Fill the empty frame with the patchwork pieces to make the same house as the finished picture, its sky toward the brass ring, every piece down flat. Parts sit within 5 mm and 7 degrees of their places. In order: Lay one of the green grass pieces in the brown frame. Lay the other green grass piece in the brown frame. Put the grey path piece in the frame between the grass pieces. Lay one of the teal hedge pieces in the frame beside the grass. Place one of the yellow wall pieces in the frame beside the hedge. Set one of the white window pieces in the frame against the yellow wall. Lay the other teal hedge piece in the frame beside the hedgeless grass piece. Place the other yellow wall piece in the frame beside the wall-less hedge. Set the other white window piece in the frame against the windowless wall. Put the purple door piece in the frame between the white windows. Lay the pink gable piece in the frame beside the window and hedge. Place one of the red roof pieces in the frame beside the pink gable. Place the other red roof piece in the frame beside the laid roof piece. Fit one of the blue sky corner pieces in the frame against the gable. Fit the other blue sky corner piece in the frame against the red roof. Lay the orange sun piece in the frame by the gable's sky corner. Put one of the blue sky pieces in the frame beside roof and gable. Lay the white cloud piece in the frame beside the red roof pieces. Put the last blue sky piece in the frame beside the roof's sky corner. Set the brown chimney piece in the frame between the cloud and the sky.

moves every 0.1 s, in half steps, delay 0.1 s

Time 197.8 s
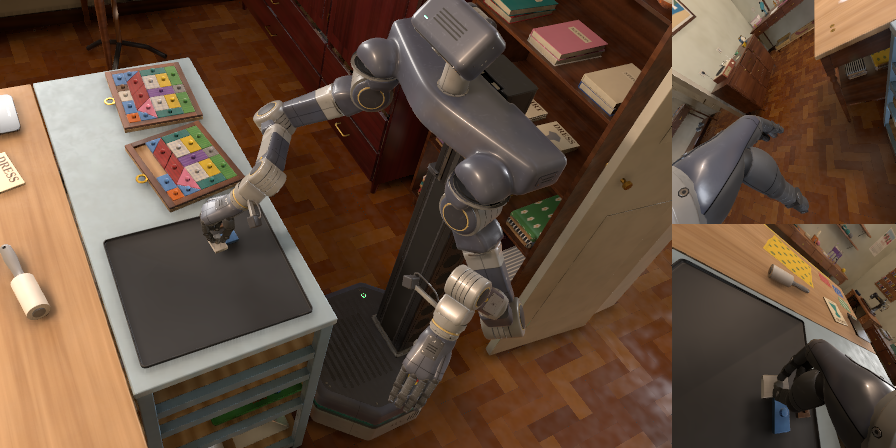C549 R461806495500600500400500490002t515533625i516557626m507543568r490540560l479540554e493775574 L571782394500600500554500584096t515512623i521394624m504394625r487393622l472396602e631789438

R438498586500496500500e523494572
R438498586500496500500e526492567
R438498586500494500500t502509497m500501499r500501499e526490561
R437498587e525488554
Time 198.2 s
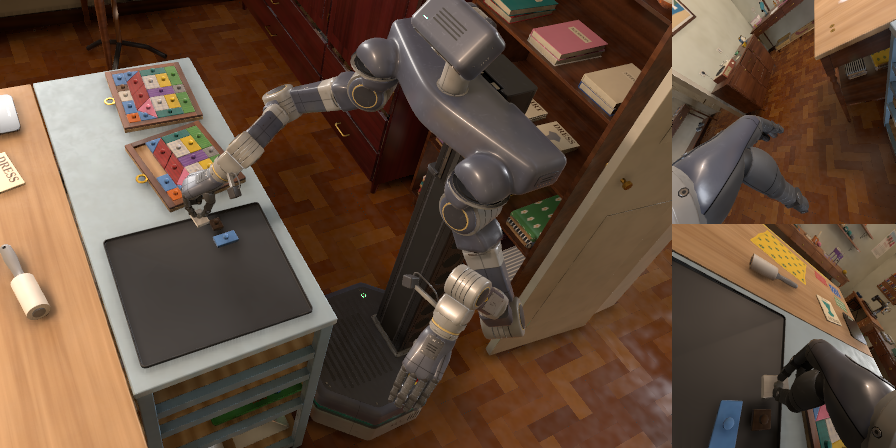C549 R447805514500600500401500487002t515533625i516557626m507544565r490541558l479541553e498773591 L571782394500600500554500584096t515512623i521394624m504394625r487393622l472396602e632789438

R437500587500496500500e524488547
R438498586500496503500e521484541
R438498586500496503500e517484537
R438500586500496500500e511482531
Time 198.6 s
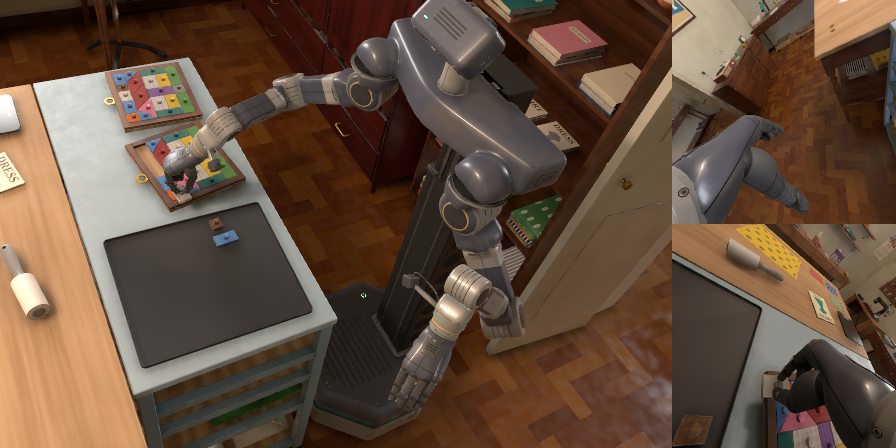C549 R433805533500600500401500483002t515533624i516557626m507545564r490542558l479541552e503770601 L571782394500600500554500584096t515512623i521394624m504394625r487393622l472396602e631789438

R440500584500494500500e507482524
R444502577e504484518
R451506567500496500500e500486511
R463510553e499492504
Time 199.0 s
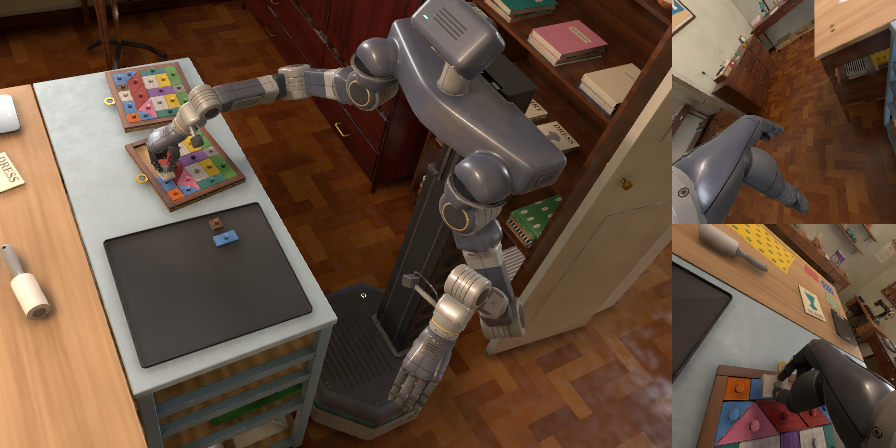C549 R420806551500600500402500480002t515533624i516557626m507545564r490542558l479541552e505766607 L571782394500600500554500584096t515512623i521394624m504394625r487393622l472396602e632789438

R474512537e500496503
R487512521
R496508510
R500504503
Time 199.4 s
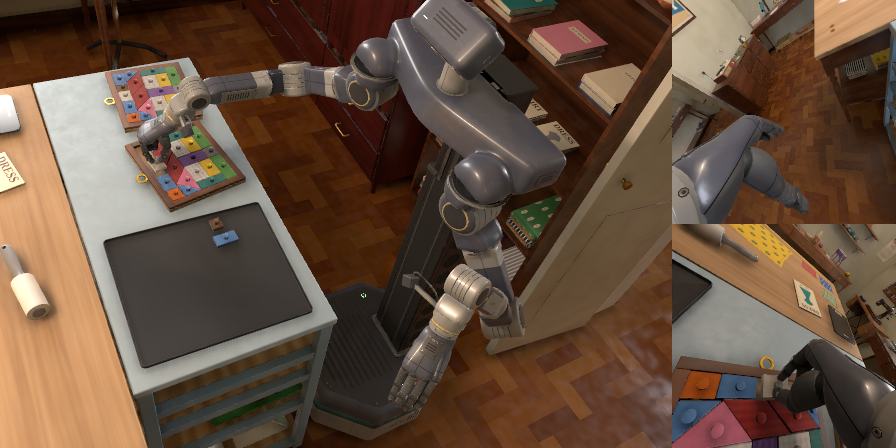C549 R413809560500600500402500478002t515533624i516557626m507545564r490542558l479541552e505765608 L571782394500600500554500584096t515512623i521394624m504394625r487393622l472396602e632789438

R503502500
hold
hold
hold
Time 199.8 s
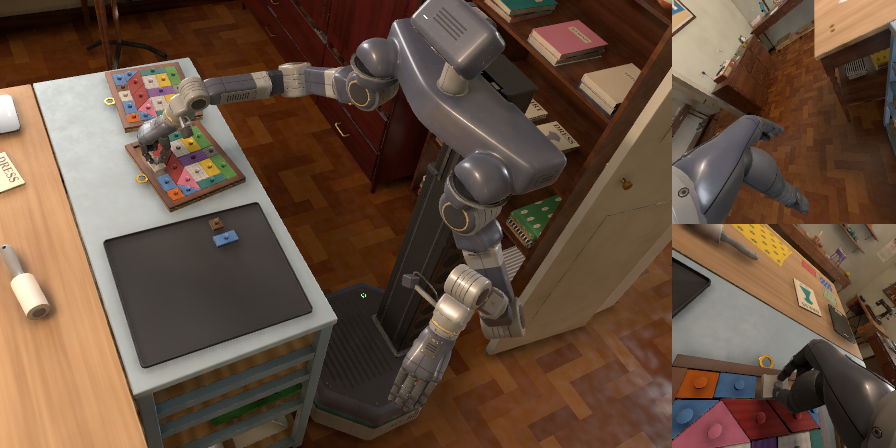C549 R413809560500600500402500478002t515533624i516557626m507545564r490542558l479541552e505766608 L571782394500600500554500584096t515512623i521394624m504394625r487393622l472396602e632789438

hold
R501498499500498500500
hold
hold
R503498500
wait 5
R501508501500504500500
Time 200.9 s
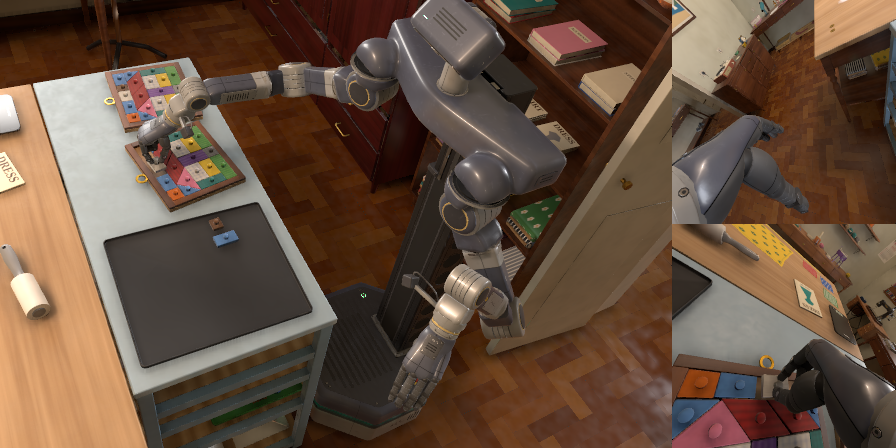C549 R413809560500600500403500478002t515533624i516557626m507545564r490542558l479541552e505765608 L571782394500600500554500584096t515512623i521394624m504394625r487393622l472396602e632789438

R501516501499508501500
R501514499
R500510500501502501500
R501510501
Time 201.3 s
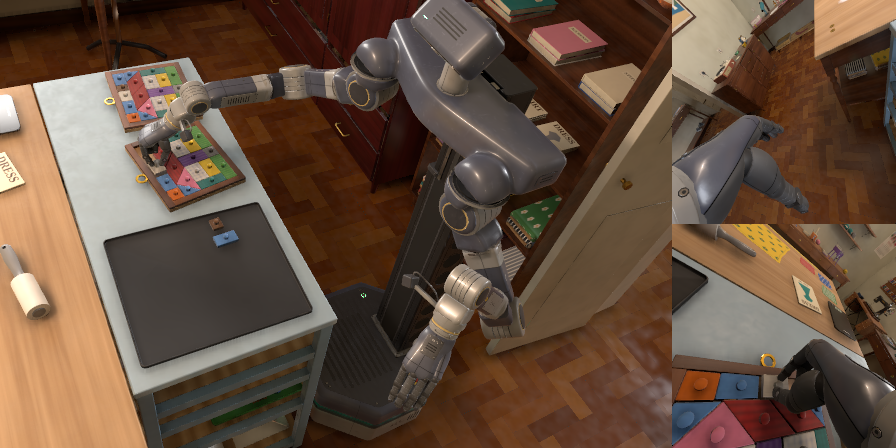C549 R413812560500600499402500481002t515533624i516557626m507545564r490542558l479541552e505767607 L571782394500600500554500584096t515512623i521394624m504394625r487393622l472396602e632789438

R503510500
R503508500
R503508500
R504504499
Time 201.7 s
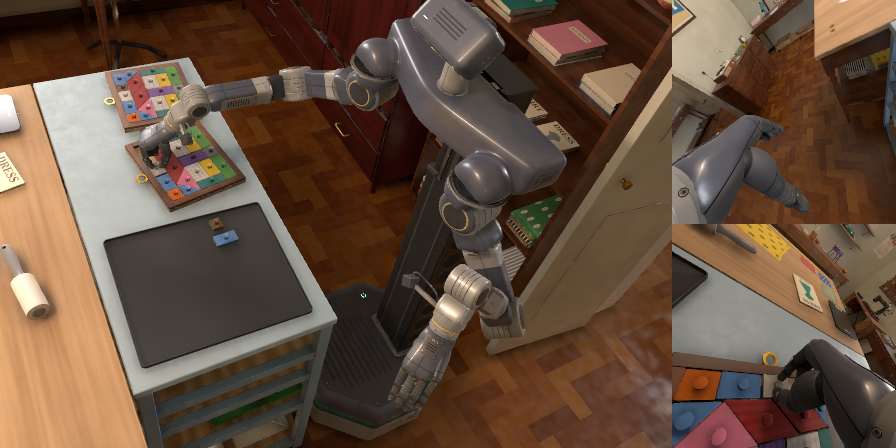C549 R413814560500600500402500481002t515533624i516557626m507545564r490542558l479541552e506768606 L571782394500600500554500584096t515512623i521394624m504394625r487393622l472396602e632789438

R504502496
R504500496
hold
hold
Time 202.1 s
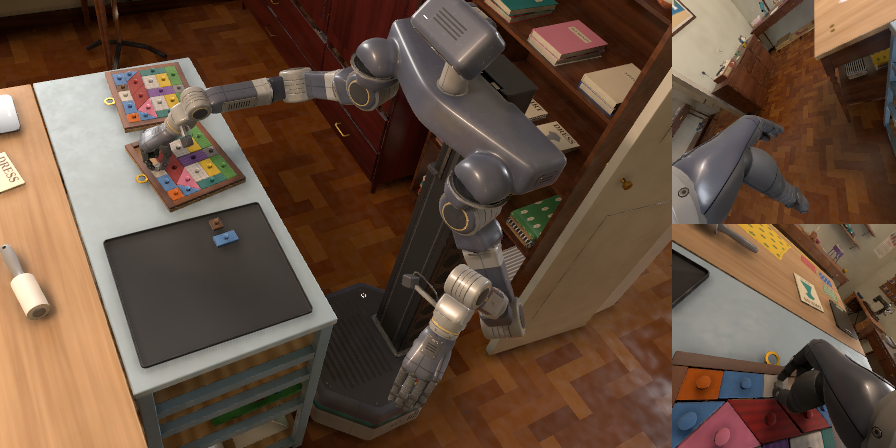C549 R413815559500600500402500481002t515533624i516557626m507545564r490542558l479541552e506769606 L571782394500600500554500584096t515512623i521394624m504394625r487393622l472396602e632789438

Rt502507498i501494498
R503498500t500502499i500498499
Rt500499500i500501500
R503496500t500498500i500502500
R503490500t500497500i500503500
R506480497t500495500i499504500
R513470490500496500500t500496500i499506499m500500502r500500502l500499502
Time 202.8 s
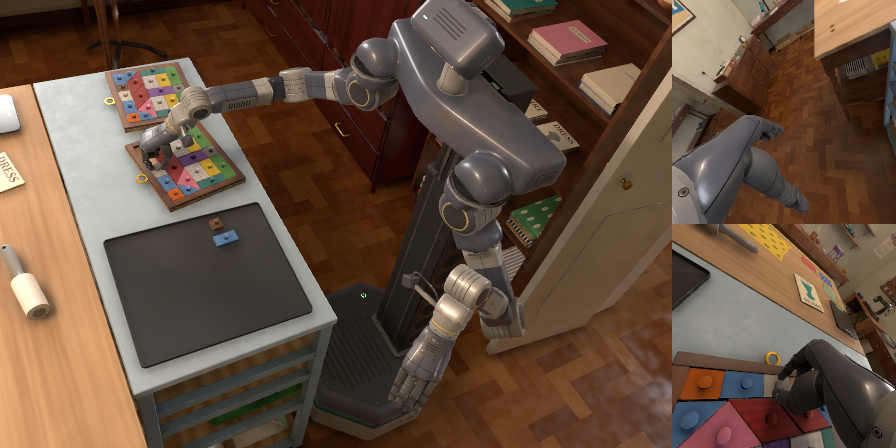C549 R414815559500600500402500481006t515531624i516560626m507545564r490542558l479541552e506769606 L571782394500600500554500584096t515512623i521394624m504394625r487393622l472396602e632789438

R521462479500490500500t500499500m500497504
R540464461500484500500i500502500m500499507r500499506l500499505e503490511
R559472443500478500500e507496510
R571482433500472500500m499501504r500499505l500499504e510504504
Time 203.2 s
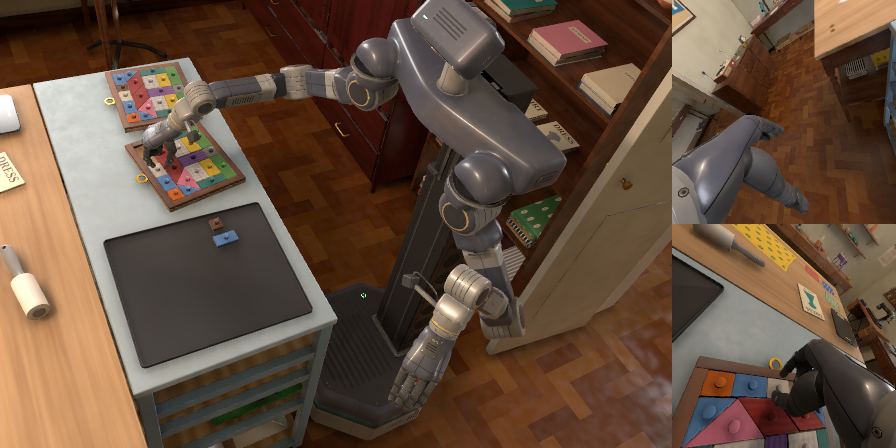C549 R418808554499600500403500475010t515528624i515566625m507542569r490541561l479540555e506767608 L571782394500600500554500584096t515512623i521394624m504394625r487393622l472396602e632789438

R578492426499470499500l500500502e511510500
R579498423499470499500m500500502e507512496
R579498423500468500500m500500502e501510493
R579498423500468500500e499508490
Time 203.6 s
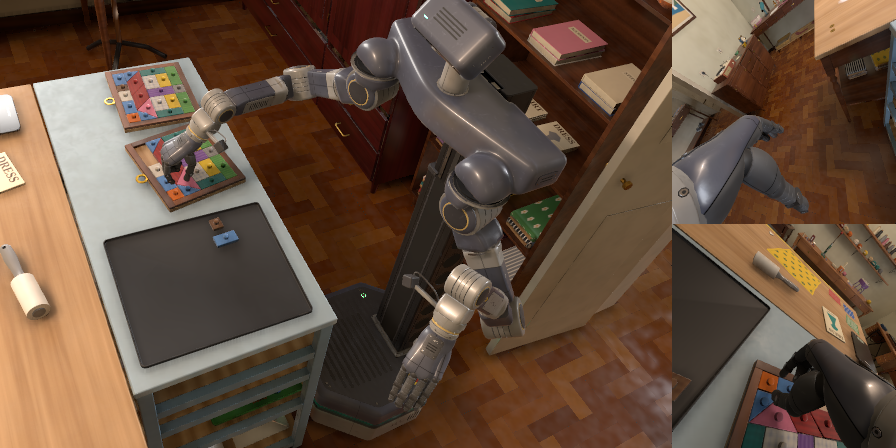C549 R434805538500600500411500454011t515529624i515565626m506543573r490540566l478539559e509769608 L571782394500600500554500584096t515512623i521394624m504394625r487393622l472396602e631789438

R579500423499468499500e493508487
R579502423499468499500e489508483
R577502424500470500500e485508479
R571506430500472500500e485508476
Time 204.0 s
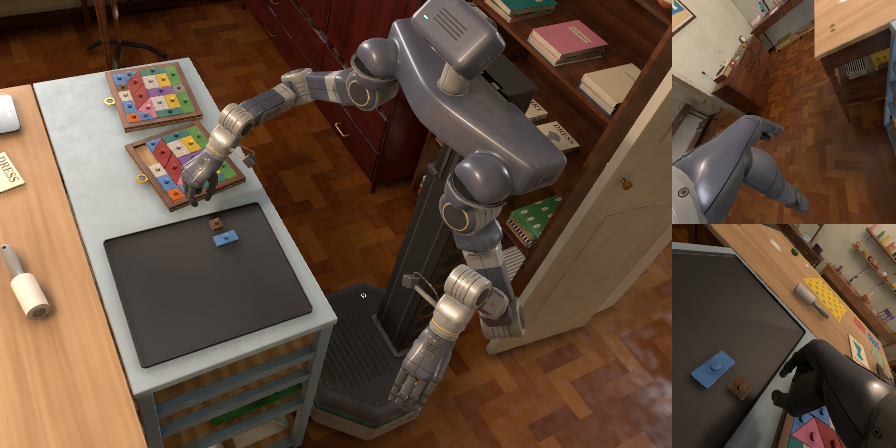C549 R451806521500600500425500434010t515529624i515565626m506543574r490540566l478539559e508771606 L571782394500600500554500584096t515512623i521394624m504394625r487393622l472396602e632789438

R563514441499476499500e487510476
R547518457500482500500
R531522472500486500500
R517520486
